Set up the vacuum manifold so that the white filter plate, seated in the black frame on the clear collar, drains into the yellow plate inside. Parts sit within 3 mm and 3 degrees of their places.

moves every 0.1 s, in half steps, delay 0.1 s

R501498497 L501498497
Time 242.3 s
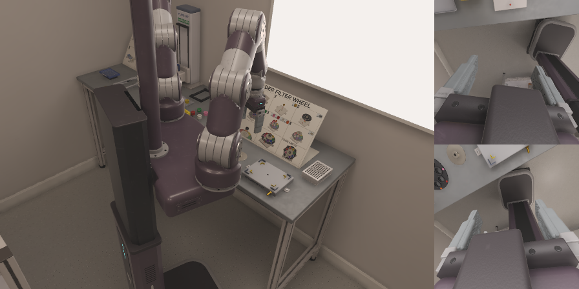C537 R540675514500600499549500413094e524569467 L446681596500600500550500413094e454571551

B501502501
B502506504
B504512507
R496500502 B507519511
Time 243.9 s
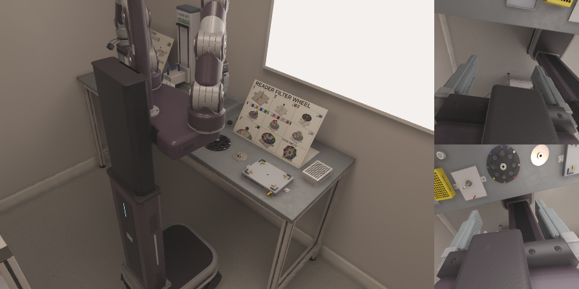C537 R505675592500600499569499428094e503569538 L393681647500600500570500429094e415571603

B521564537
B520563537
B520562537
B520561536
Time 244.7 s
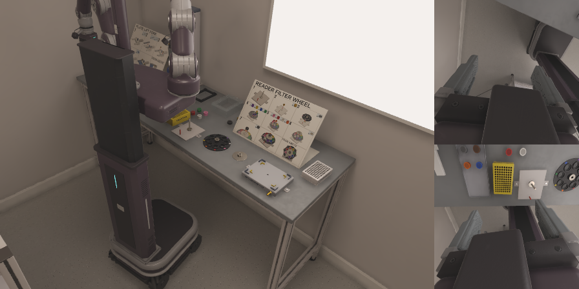C537 R459675651500600499584499445094e468569598 L338681680500600500584500446094e369571641

B515545527
B513540524
B511534520
B510529517
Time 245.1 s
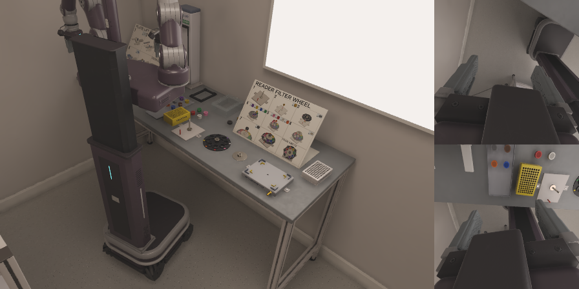C537 R440675668500600499588499452094e453569618 L317681688500600500588500453094e350570653

B508523513
B506517510
B504510506
hold
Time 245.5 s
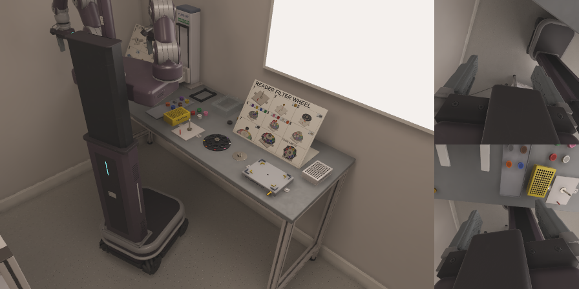C537 R430675677500600499589499455094e444569628 L306681691500600500590500456094e339570658

hold
hold
hold
hold
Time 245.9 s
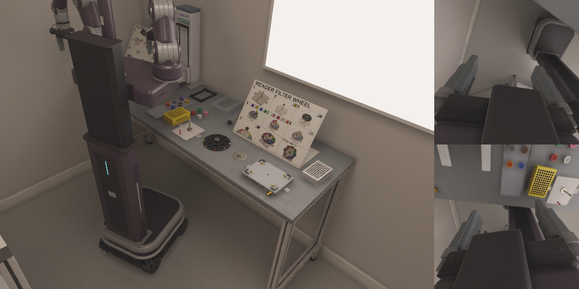C537 R430675676500600499589500455094e443569629 L307680691500600500590500456094e338570659

R506518491
R515538480500502500500
R525560468500508500500
R531578458502514500500
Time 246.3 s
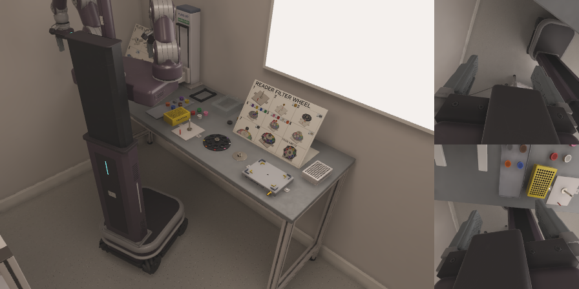C537 R432681674500600499589499454094e443570630 L306681692500600500590500456094e338571659

R534588455502516500500
R534590455500518500500
R532590454502518500500
R534590453502518500500
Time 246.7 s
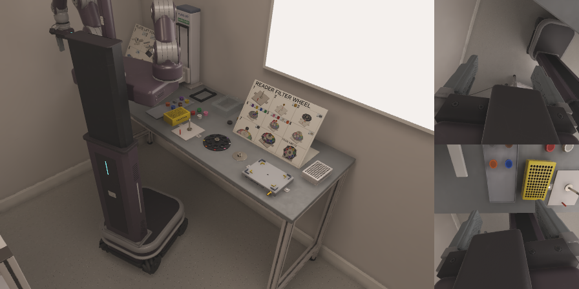C537 R439701664500600499582499443094e444578637 L306681691500600500590500456094e338571659

R534590453502518500500
R534588455502516500500
R534588455500516500500
R531582458502514500500
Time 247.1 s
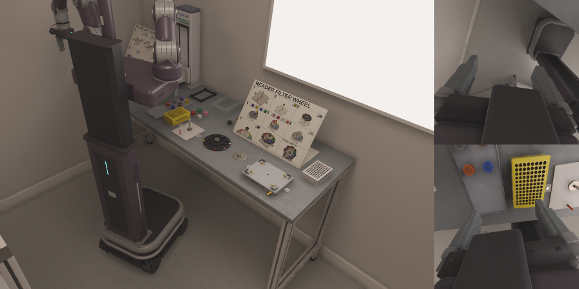C537 R447724653500600499573499432094e447597650 L306681691500600500590500456094e338571659

R524566465502510500500
R518544475
R510522485
R503506494
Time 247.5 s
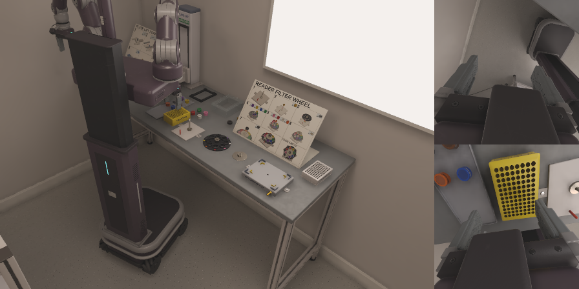C537 R450734648500600499570500428094e450607653 L306681691500600500590500456094e338571659

hold
hold
hold
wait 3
R508508487500502500500
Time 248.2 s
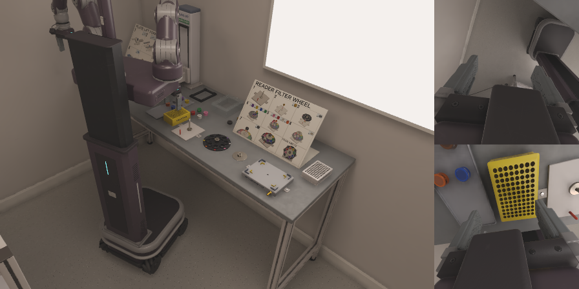C537 R450735648500600500570500429094e450608654 L306681691500600500590500456094e338571659

R514520478
R514528478500504500500
R511532482498504500500
R506530487
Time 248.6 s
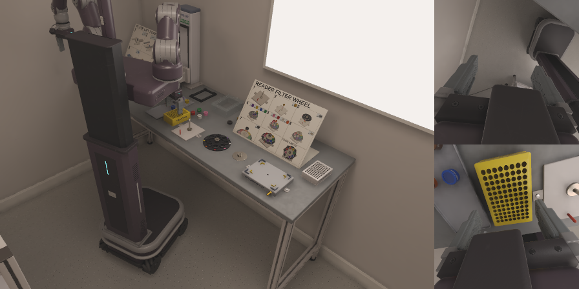C537 R453740644500600499568499427094e452612655 L306681691500600500590500456094e338571659

R503524492
R503520496
R500518498
R500516498
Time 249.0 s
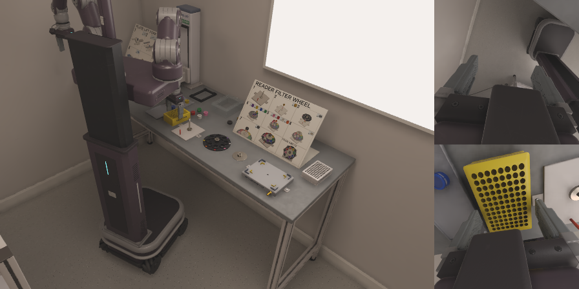C537 R453745643500600499568499427094e453619656 L306681691500600500590500456094e338571659

R500514498
R502508498
R502502498
hold
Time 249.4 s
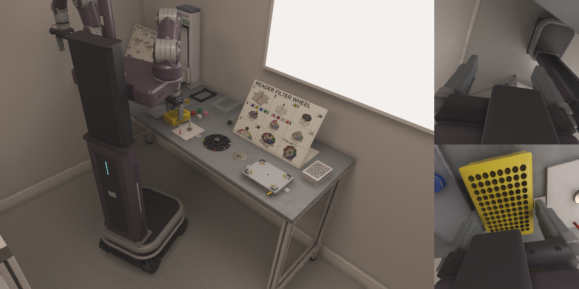C537 R453748643500600499568499427094e453622657 L306681691500600500590500456094e338571659

hold
R500498498500500500460
R500498498500500500460
R500500498500500500460
R500500498500500500490
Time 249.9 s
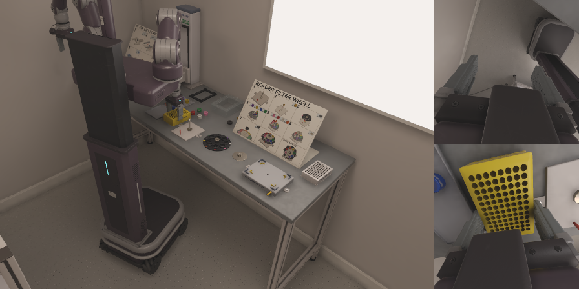C537 R453748643500600499568499427084e453622657 L306681691500600500590500456094e338571659

R500498498500500500490
R500498498500500500490
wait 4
R502476498
R502450498
R503422496502500500500
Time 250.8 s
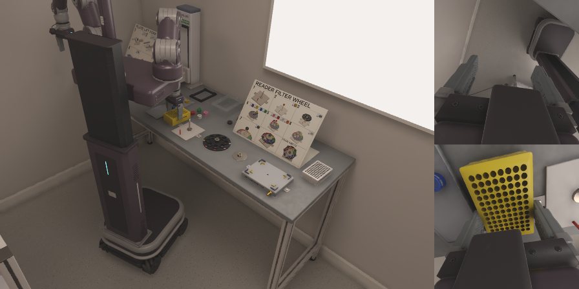C537 R453746643500600499568499427084e453620656 L306681692500600500590500456094e338571659

R509402495
R532404487500502500500
R560416481500504500500
R585440475502508498500
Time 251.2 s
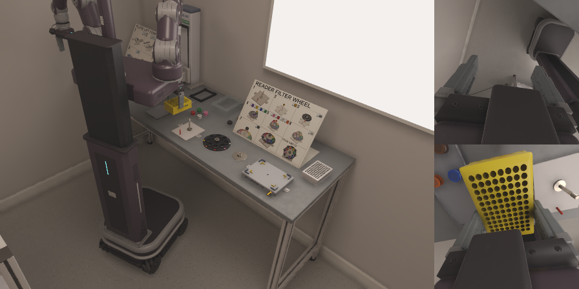C537 R456727642500600500568500426084e457600650 L306681691500600500590500456094e338571659

R600460472503514496500
R606468469503520496500
R606470469503526494500
R608468469503532494500
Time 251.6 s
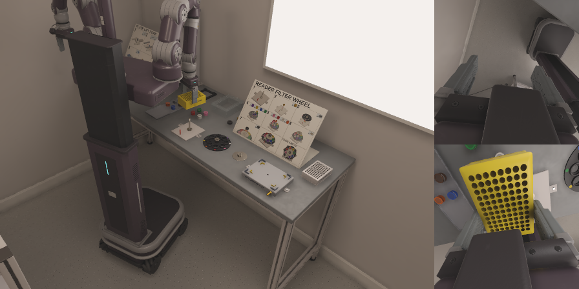C537 R476716637500600503560502420084e478589638 L306680691500600500590500456094e338571659

R605470466501534494500
R602476456501534494500
R596484443501532494500
R589494425499534496500
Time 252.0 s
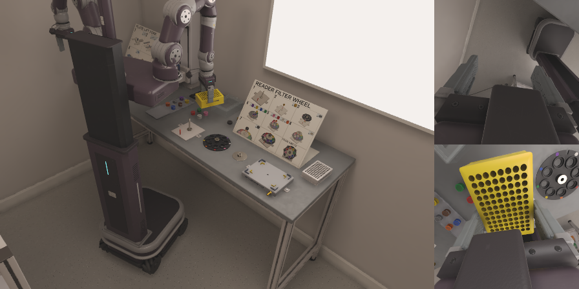C537 R499710629504600505538503408084e493583623 L306681691500600500590500456094e338571659

R575504413499534496500
R566512407498532498500
R564514403498534498500
R562514403498534498500
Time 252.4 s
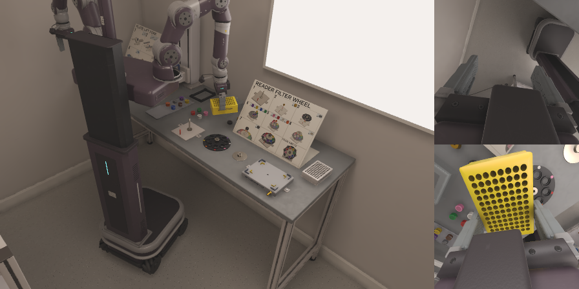C537 R518711609506600503511503401084e508585602 L306680691500600500590500456094e338571659

R562514403496534499500
R562512403497532504500
R562512403499532506500
R561514400501534508500
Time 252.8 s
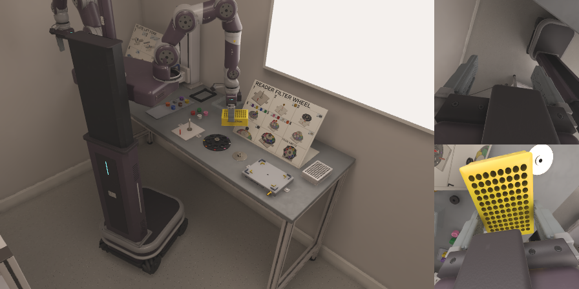C537 R529714591506600500489501401084e513588590 L306680691500600500590500456094e338571659

R559514400499534508500
R558514402497534504500
R560514404498534500500
R560512404498532500500
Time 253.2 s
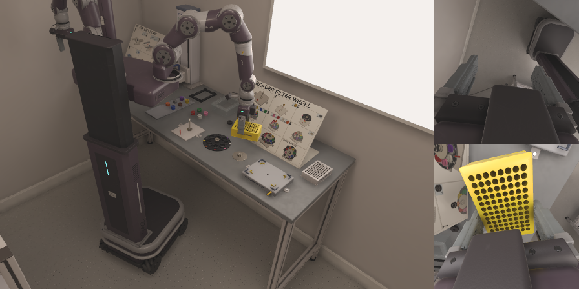C537 R542717570500600501464501407084e519594574 L306680691500600500590500456094e338571659

R562512405498532500500
R562514405498532498500
R560518406498530498500
R554532414498524500500
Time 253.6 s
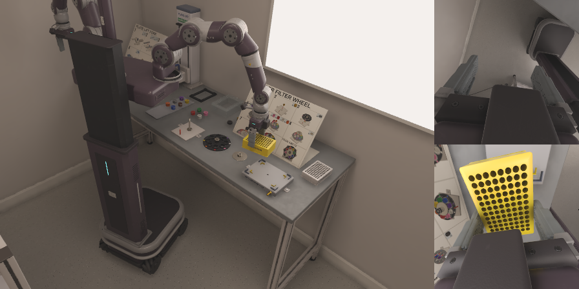C537 R557721546500600501440501420084e522607558 L306680691500600500590500456094e338571659

R548548427498516500500
R529554456498510498500
R511548484
R503528496
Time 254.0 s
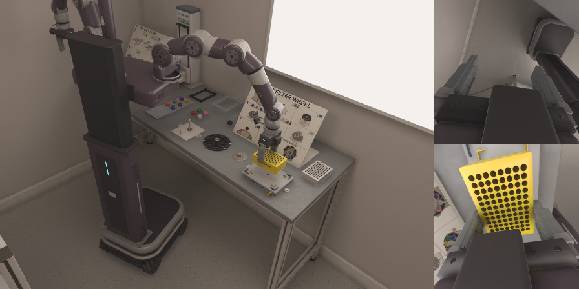C537 R565730534499600501432500427084e525620553 L307680691500600500590500456094e338571659

hold
hold
hold
hold
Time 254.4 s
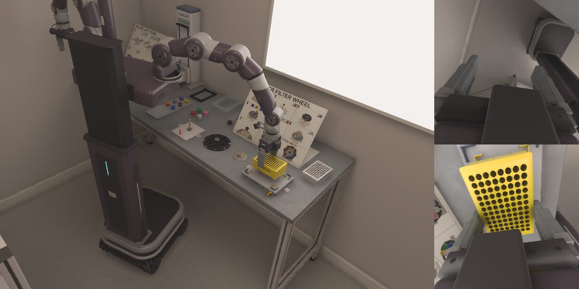C537 R566734533500600500431500427084e525624553 L306680691500600500590500456094e338571659

hold
R498498502
R497498504
hold
hold
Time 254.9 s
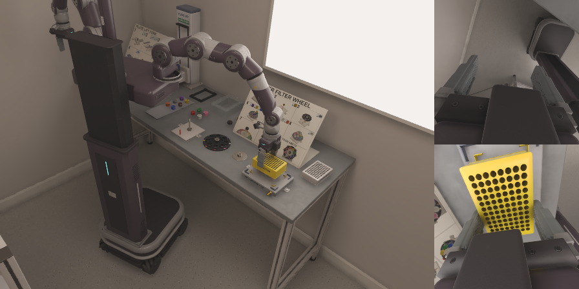C537 R565734534500600500431500427084e525623553 L307680691500600500590500456094e338571659

hold
R499510494
R500522488500502500500
R500526490
R499524496
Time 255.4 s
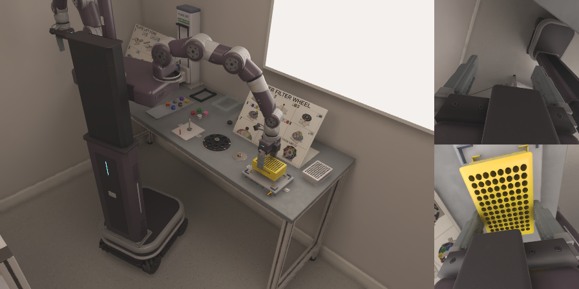C537 R565737532500600500431500428084e525626552 L306680691500600500590500456094e338571659

R498520500
R498514502
R500506502
hold
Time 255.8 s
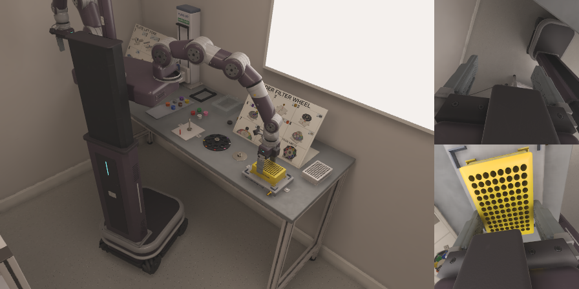C537 R565742532500600500431500428084e525631551 L307680691500600500590500456094e338571659

hold
R498498500500500500510
hold
hold
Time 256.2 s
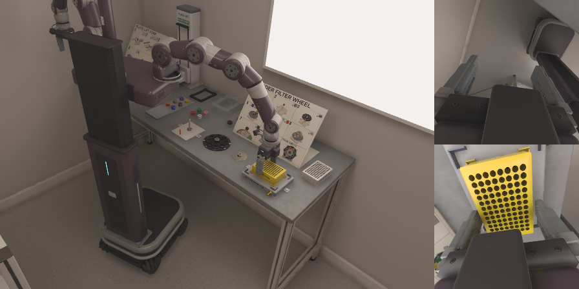C537 R566742532500600500431500428094e525631551 L307680691500600500590500456094e338571659

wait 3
R499474504
R504450511
R522444540500498500500
R537450571500494500500
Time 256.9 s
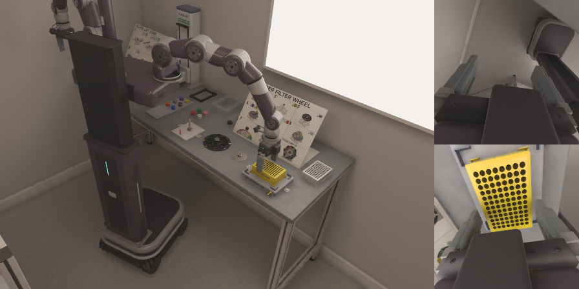C537 R566737533500600500431500428094e525626552 L307680691500600500590500456094e338571659

R535468595500486500500
R519488608500478500460
R484498609500470500460
R449500601502466500460
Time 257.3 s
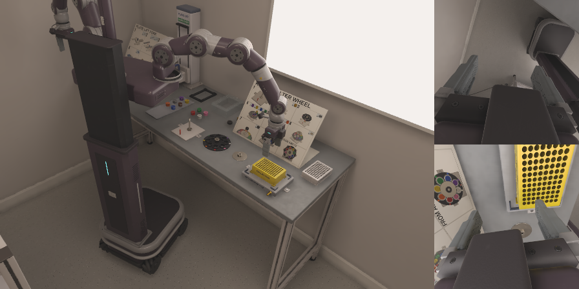C537 R573730552500600499438500421094e529620565 L307680691500600500590500456094e338571659

R428498592502464500478
R415498586502462502500
R414498579502462502500
R412500579500462500500
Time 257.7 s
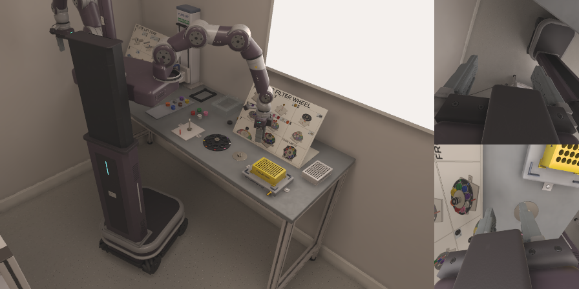C537 R559730573500600500462500408042e527611577 L306680691500600500590500456094e338571659

R412500581500462500500
R414500581502462502500
R412500581502462502500
R410500581502462502500
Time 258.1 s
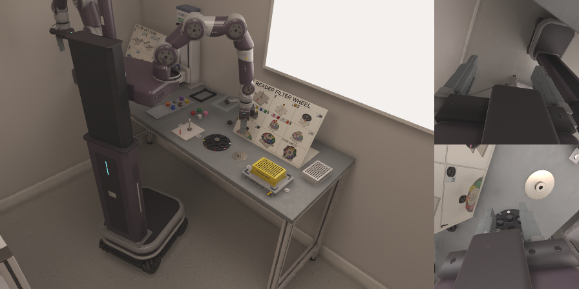C537 R540730591500600499490499401042e523605590 L306680691500600500590500456094e338571659

R412500579502464500500
R412500579500464500500
R419500586500462500500
R432500592502462502500
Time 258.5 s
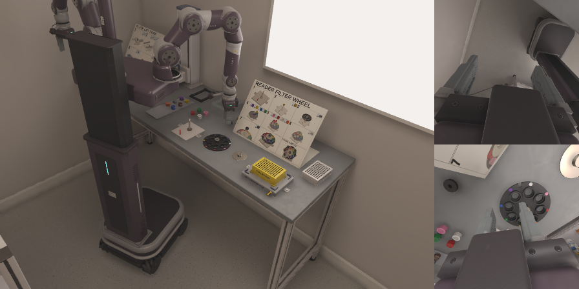C537 R521730609501600499518499402042e517603608 L306680691500600500590500456094e338571659

R457498602502462502500
R484498609502462500500e464502583 Le500502500
R517500606502462500500
R546502603500464500500
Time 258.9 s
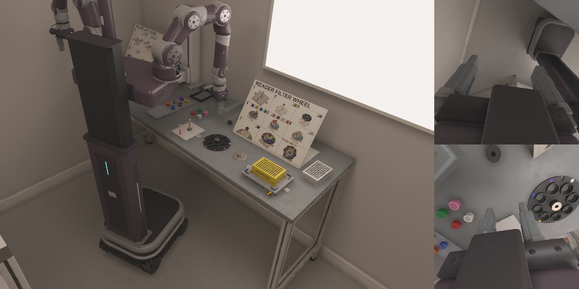C537 R511730631500600500545500411042e507603628 L306681691500600500590500456094e338571659

R563500597500464500500
R568498594502466500500
R570502592502472500500
R569506588502480500500
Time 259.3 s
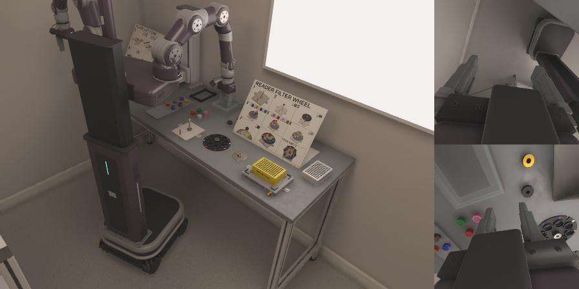C537 R524730653500600499568499426042e506607636 L306681691500600500590500456094e338571659

R552512567502488498500
R535516544
R519510521
hold
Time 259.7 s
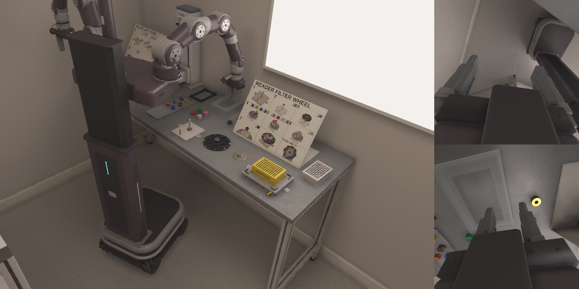C537 R536733668500600499575499434042e508618640 L306681692500600500590500456094e338571659

hold
hold
R500500498
hold
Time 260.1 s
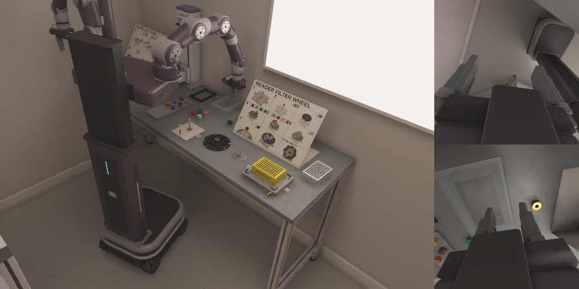C537 R537733669500600500575499434042e508619641 L306681691500600500590500456094e338571659

hold
R501500496
hold
hold
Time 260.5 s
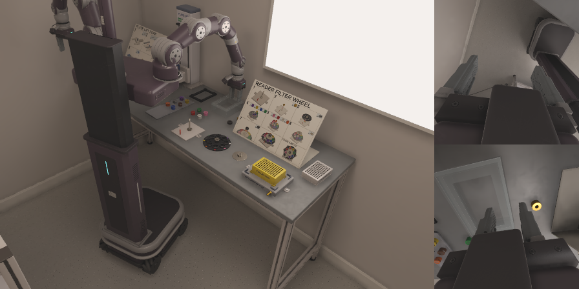C537 R537734669500600500575499434042e508619641 L306681691500600500590500456094e338571659

hold
R498512500
R494526501
R494530501502498500500
R496526501
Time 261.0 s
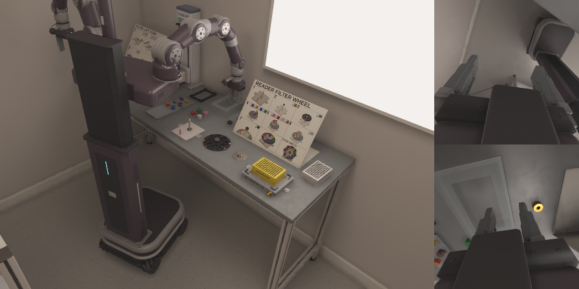C537 R536737669500600499575499434042e508622641 L306681691500600500590500456094e338571659

R498522500
R498518498500500500500
R500516498
R500516498
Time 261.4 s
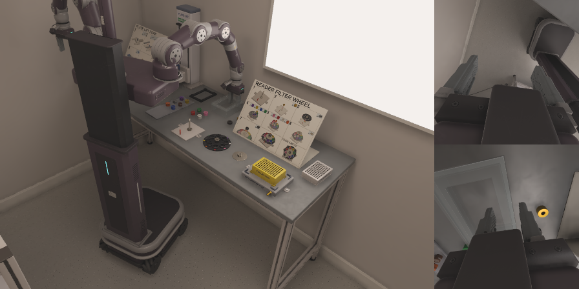C537 R535742670500600500575500434042e508627642 L306681691500600500590500456094e338571659

hold
hold
hold
hold
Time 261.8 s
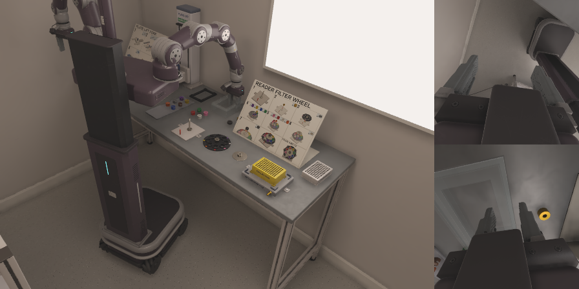C537 R536744670500600500575500434042e509629642 L306681691500600500590500456094e338571659

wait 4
R498498498500500500460
R498498498500500500460
R500498498500500500460
hold
